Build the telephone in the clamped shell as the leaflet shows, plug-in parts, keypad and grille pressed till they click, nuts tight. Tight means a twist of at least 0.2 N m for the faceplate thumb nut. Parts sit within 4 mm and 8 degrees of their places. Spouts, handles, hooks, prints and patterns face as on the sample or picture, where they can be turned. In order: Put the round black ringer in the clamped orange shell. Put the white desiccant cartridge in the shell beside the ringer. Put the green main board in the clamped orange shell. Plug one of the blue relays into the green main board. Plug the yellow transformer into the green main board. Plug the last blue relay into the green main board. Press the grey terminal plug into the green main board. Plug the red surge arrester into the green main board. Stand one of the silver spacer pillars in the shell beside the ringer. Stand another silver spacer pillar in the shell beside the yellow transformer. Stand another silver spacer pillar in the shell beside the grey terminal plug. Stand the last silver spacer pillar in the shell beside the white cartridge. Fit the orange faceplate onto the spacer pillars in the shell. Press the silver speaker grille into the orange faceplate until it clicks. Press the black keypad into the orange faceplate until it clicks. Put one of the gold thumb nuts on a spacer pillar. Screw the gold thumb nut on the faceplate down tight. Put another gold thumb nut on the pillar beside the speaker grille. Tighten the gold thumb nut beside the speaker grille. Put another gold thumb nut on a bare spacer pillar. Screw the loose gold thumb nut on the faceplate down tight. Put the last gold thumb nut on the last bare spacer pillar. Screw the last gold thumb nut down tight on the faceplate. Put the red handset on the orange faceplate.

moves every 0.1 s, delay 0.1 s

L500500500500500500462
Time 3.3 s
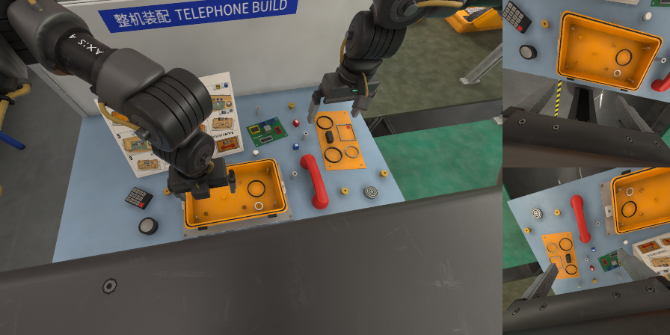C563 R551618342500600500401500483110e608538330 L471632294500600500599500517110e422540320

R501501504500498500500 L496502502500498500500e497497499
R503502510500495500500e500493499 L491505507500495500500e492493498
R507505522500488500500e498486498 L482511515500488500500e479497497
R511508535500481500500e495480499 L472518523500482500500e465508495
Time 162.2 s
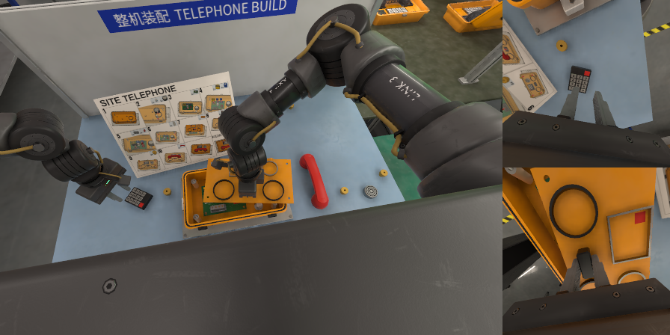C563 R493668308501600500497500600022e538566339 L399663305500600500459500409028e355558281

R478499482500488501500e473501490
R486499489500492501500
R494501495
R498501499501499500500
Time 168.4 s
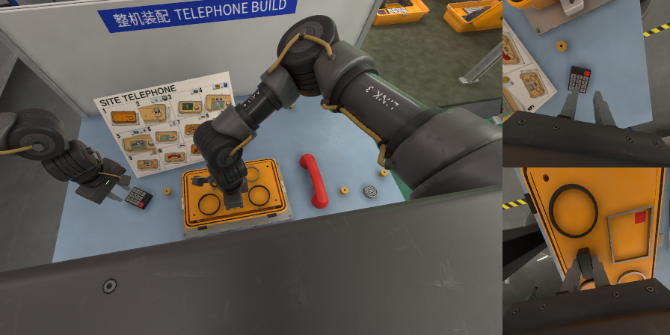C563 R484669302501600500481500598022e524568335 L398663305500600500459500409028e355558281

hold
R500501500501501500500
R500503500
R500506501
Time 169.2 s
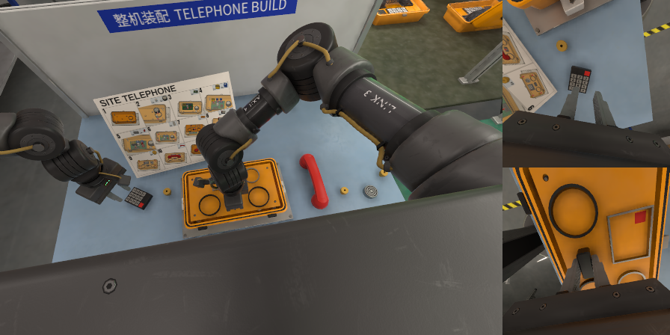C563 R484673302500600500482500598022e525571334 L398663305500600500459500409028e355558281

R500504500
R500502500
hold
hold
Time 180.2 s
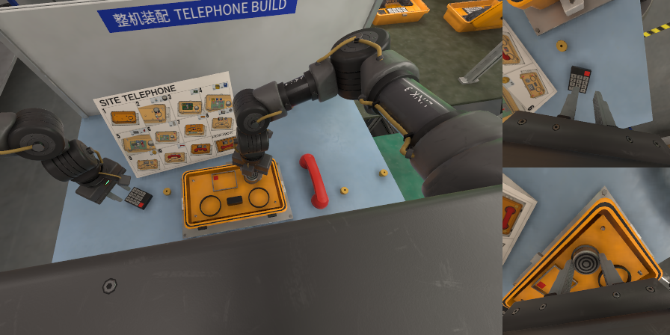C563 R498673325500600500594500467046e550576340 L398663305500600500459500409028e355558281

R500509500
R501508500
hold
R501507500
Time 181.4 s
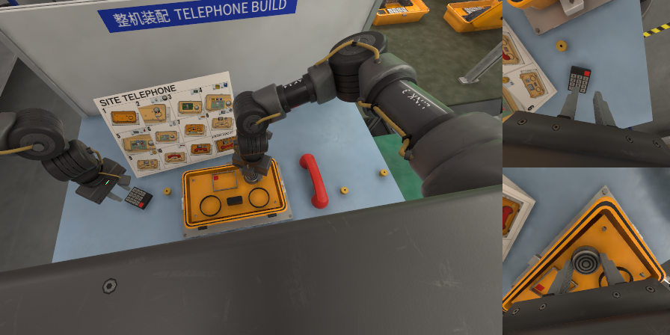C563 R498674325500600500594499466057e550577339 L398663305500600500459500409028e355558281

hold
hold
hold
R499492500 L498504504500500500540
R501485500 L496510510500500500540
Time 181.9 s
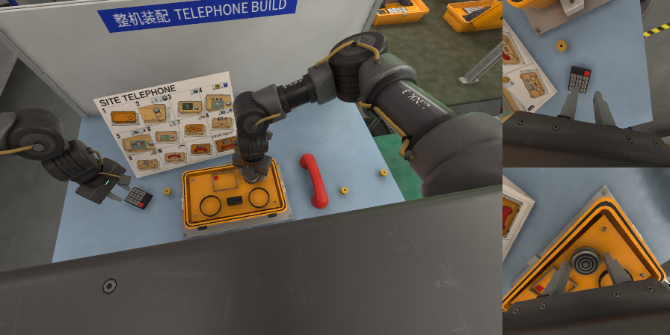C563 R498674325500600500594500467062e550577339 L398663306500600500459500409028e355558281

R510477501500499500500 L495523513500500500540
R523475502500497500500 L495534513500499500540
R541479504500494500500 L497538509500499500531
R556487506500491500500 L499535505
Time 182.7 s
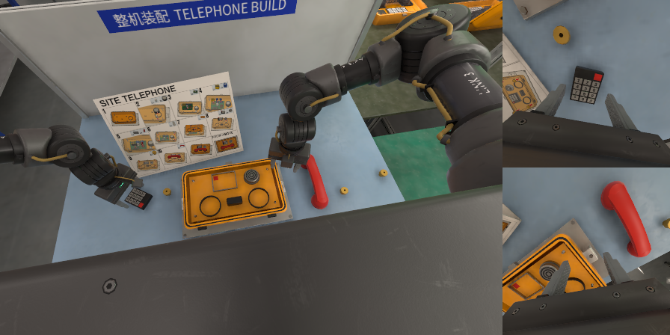C563 R530663328500600500599500483062e582566340 L396683311500600500460500408075e359571284

R544500505500494500500
R535499504500495500500
R525499503500496500500
R516500501
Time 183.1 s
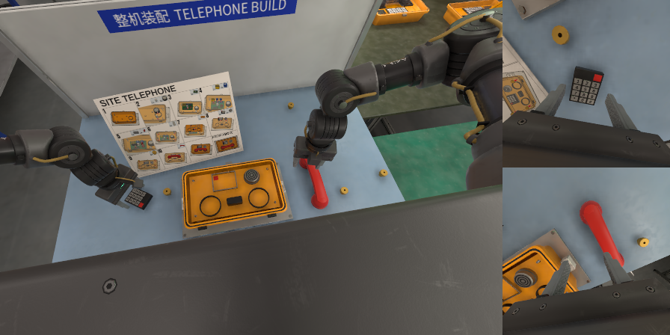C563 R543663330500600500599500490062e595565336 L396683311500600500460500408075e359571284

R508500501
R502500500
hold
hold
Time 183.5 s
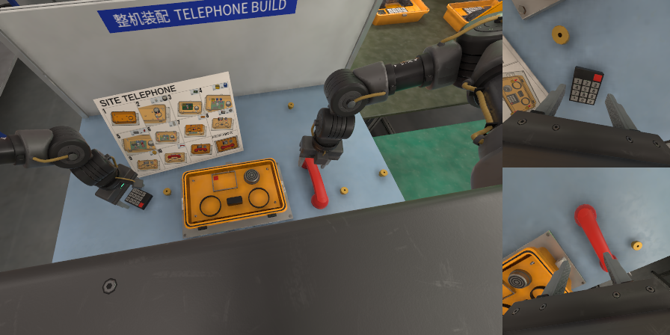C563 R546663330500600500600500491062e600564334 L396683311500600500460500408075e360571284

hold
L500505501
L500510501
L500517501e507510505
L500519501
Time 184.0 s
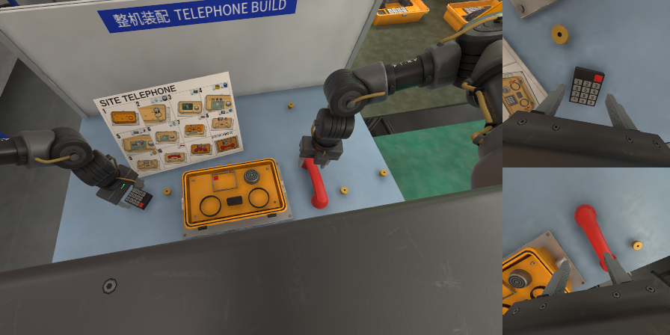C563 R546663330500600500600500491062e600564334 L396685311500600500460500408075e361573285

L500517500
L500511500
L500505500
hold
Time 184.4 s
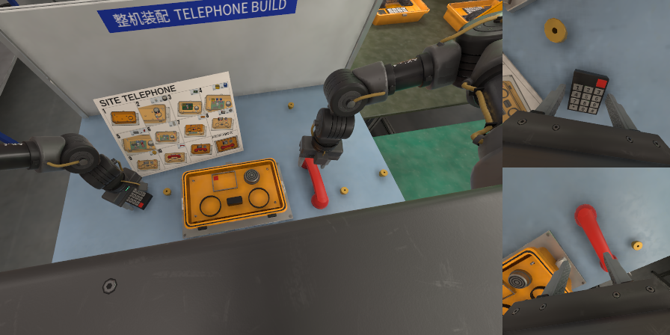C563 R546663330500600500600500491062e600564334 L396691311500600500460500408075e362576286

L500500500
hold
hold
L500500500500501500472
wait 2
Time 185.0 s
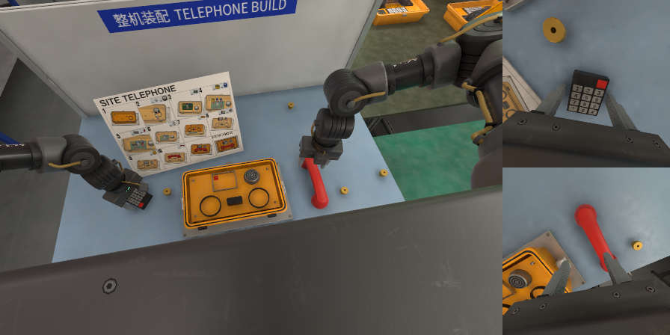C563 R546663330500600500600500491062e600564334 L396691311500600500459500409065e362576286

hold
hold
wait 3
L500491500
L502481498500502500500
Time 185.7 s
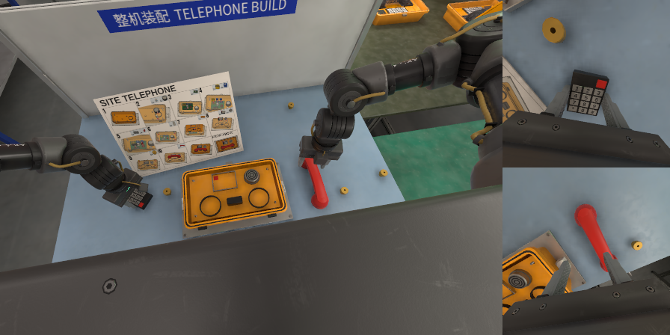C563 R546663330500600500600500491062e600564334 L396690311500600500459500409057e362575286

L508465494500507500500
L517455488500515500500
L531453480500526500500
L541459475500535500500e506484511
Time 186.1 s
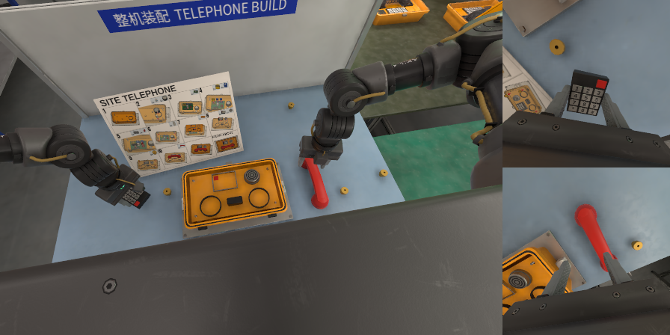C563 R546663330500600500600500491062e600564334 L402675307500600501443501418057e360566286

L548470476499540500500
L549480479499542500500
L549488484500543500500
L547493488500543500500
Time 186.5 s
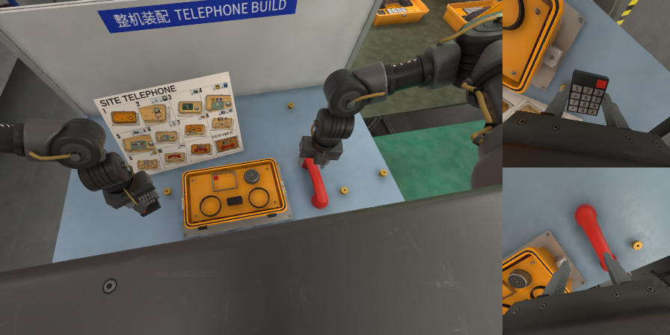C563 R546663330500600500600500491062e600564334 L420666299500600500409500460057e368565295

L547496494500543500500
L547498498500542500500
L546499503500542500500e550501531
L545500508500542500500
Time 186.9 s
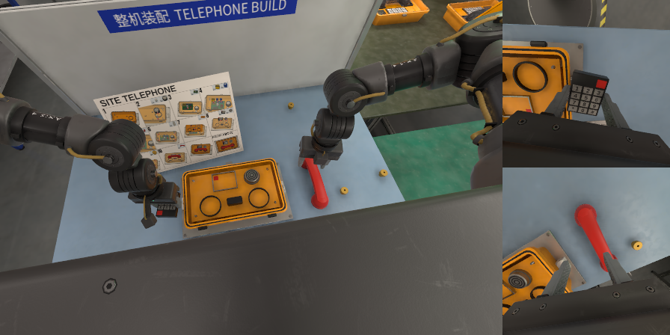C563 R546663330500600500600500491062e600564334 L436665297500600500400500509057e381567305

L544500513500542500500
L544499517500542500500
L544499523500542500500
L542499527500542500500
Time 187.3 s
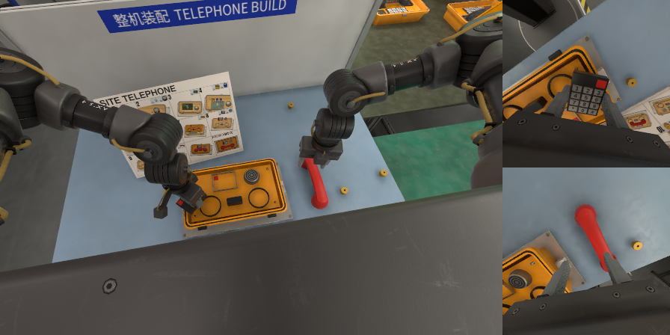C563 R546663330500600500600500491062e600564334 L455665304499600500425499566057e404566316

L540500531500541500500e541491512
L537501532500538499500
L531502531500532499500
L525503526500526499500
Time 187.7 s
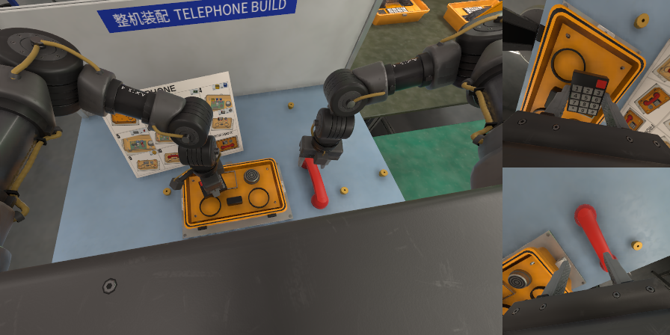C563 R546663330500600500600500491062e600564334 L468665314500600500462500593057e416564319

L515507517501517500500
L507510508501509500500
L502509502
L500506501
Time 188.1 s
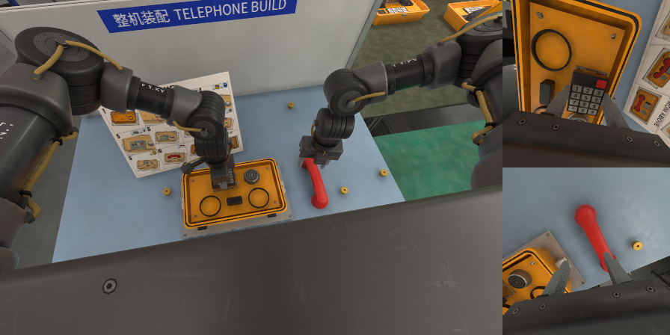C563 R546663330500600500600500491062e600564334 L474669320500600500483500598057e424565320

hold
hold
hold
L500502500
L500505501500501501500
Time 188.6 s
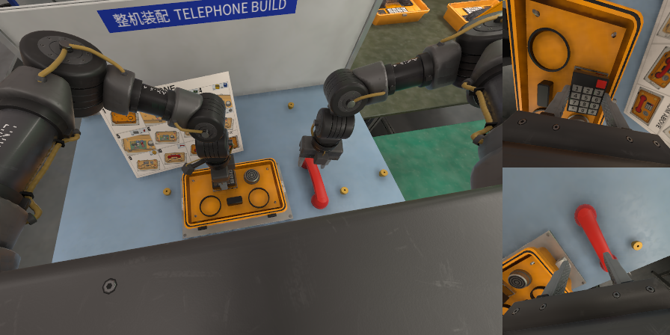C563 R546663330500600500600500491062e600564334 L474669321500600500482500598057e424565320

L500508501
L501509501
L500510500
L500510500
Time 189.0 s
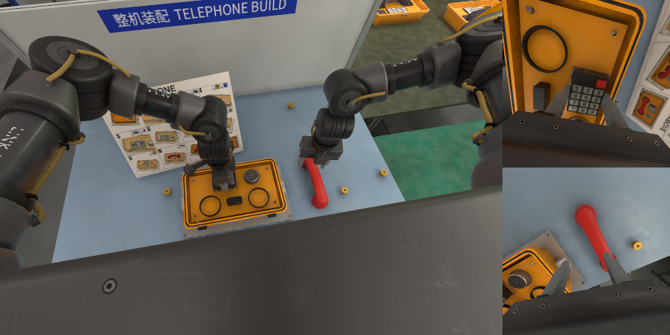C563 R546663330500600500600500491062e600564334 L474672321499600500483500599057e425567320

L500511500
L500512500
L500511500499500500500
hold
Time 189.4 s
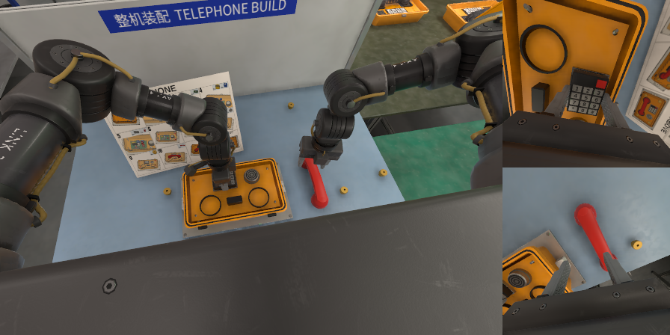C563 R546663330500600501600500491062e600564335 L474673322499600501483499599057e425568321

L500507500
L500504500
hold
L500503500
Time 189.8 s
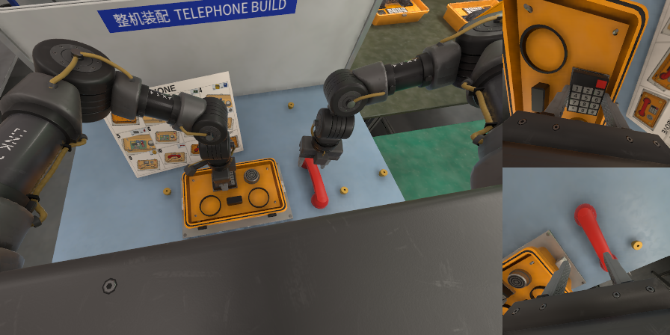C563 R546663330500600501600500491062e600564334 L474673321499600500483499599057e426568320

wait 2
L500507500
L500511500
L500515500
L500516500
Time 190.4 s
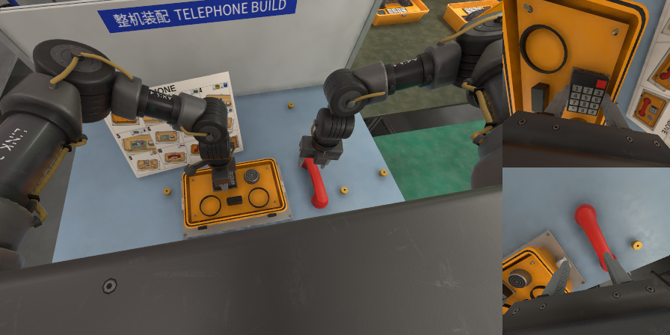C563 R546663330500600501600500491062e600564335 L474674322499600500483499599057e425569320

L500515500
L500514500
L500510500
L500505500
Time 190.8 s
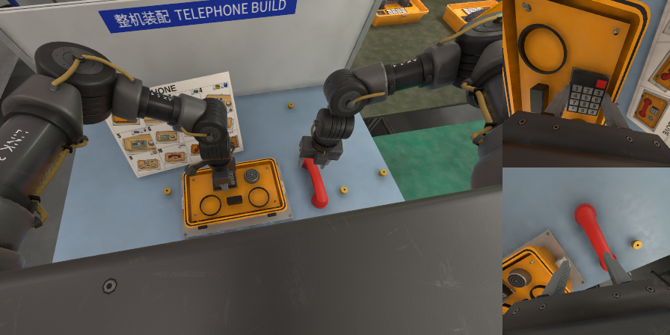C563 R546663330500600501600500491062e600565335 L474674322499600500483499599057e425569321

L500502500
L500501500
L500500500
hold
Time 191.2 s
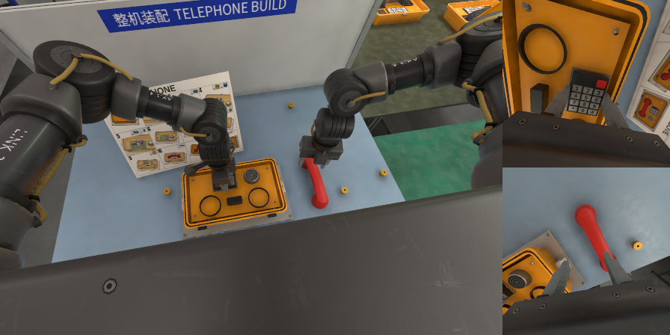C563 R546663330500600500600500491062e600564334 L474674321499600500483499599057e425569320

hold
L500500500500500500510
hold
hold
hold
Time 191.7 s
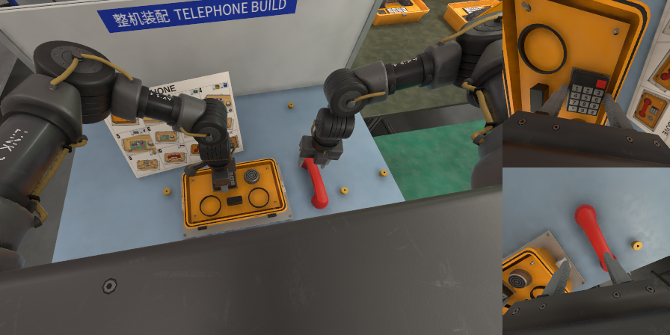C563 R546663330500600500600500491062e600564334 L474674321499600500483499599067e425569320

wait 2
L500494499
L498486499500499500500
L489478499500494500500
L476474498499487500500
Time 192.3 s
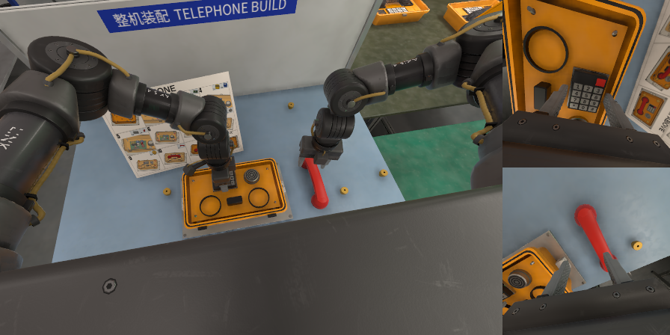C563 R546663330500600500600500491062e600564334 L473669321499600500481499598067e423566320

L457479496499476500500
L442487495500467500500e441489489
L433496493500462500500e436494483
L432500493500462500500
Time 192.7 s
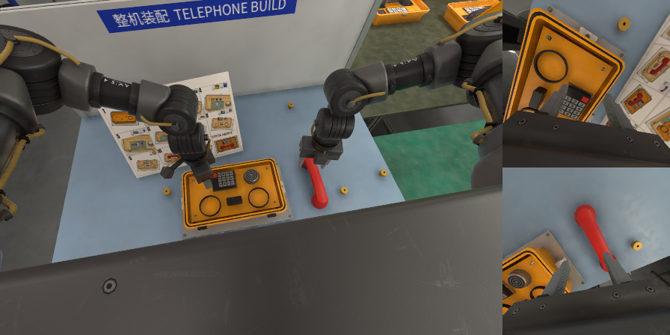C563 R546663330500600500600500491062e600564334 L453664319499600500445500583067e403561316

L434506494500463500500
L437512494500464500500
L445521494500468500500
L455529495500474500500
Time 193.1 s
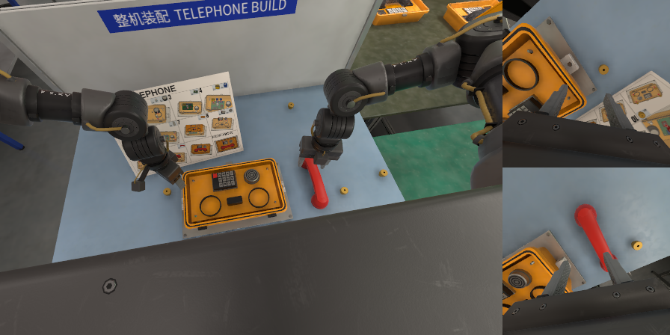C563 R546663330500600500600500491062e600564334 L429668317500600499412500548067e380564305

L471533497500484500500
L485532498500491500500
L495525500
L499517500
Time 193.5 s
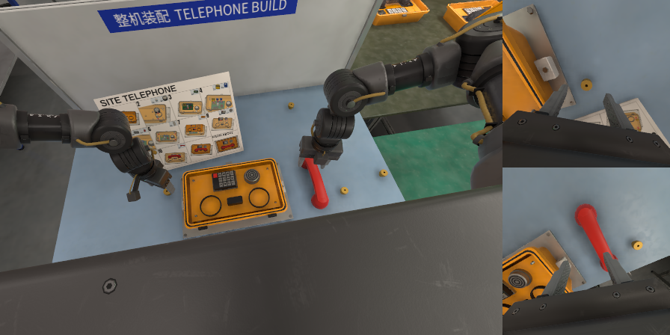C563 R546663330500600500600500491062e600564334 L421680316500600499406500534067e376572300

hold
L500503499
hold
L500500500
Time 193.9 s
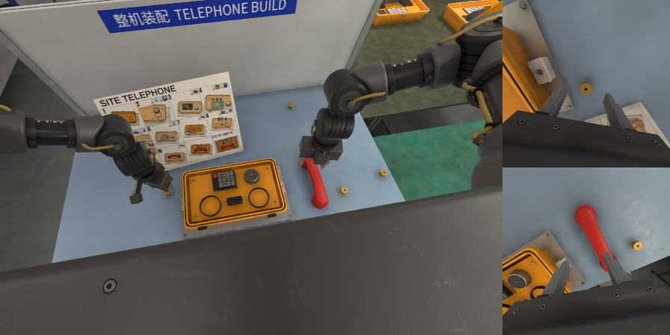C563 R546663330500600500600500491062e600564334 L421682316500600499406500534067e376574300

hold
L501500500500500500475
hold
L500500500
hold
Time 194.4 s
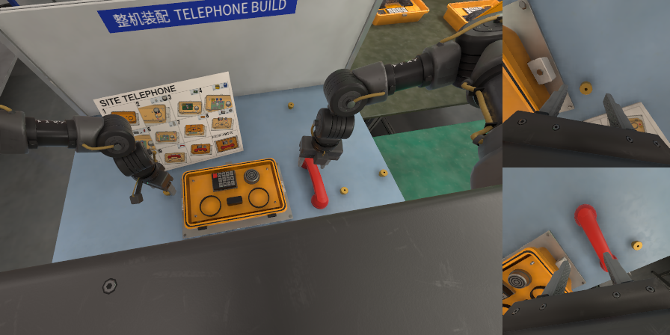C563 R546663330500600500600500491062e600564334 L421682316500600499406500534053e376574300

hold
hold
L500502500
L501507500
L501513500501500500500
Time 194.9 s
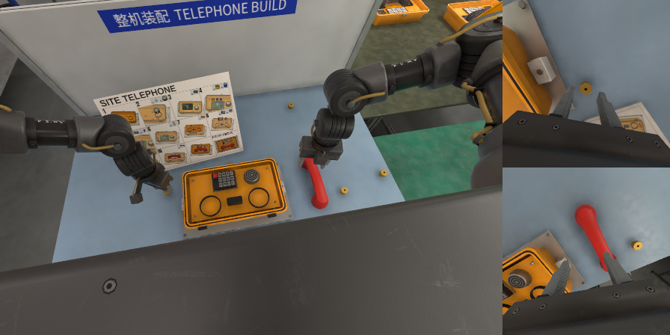C563 R546663330500600500600500491062e600564334 L421682316500600499406500534042e376574300

L501518500e506510501
L500518500
L500514501
L500508500
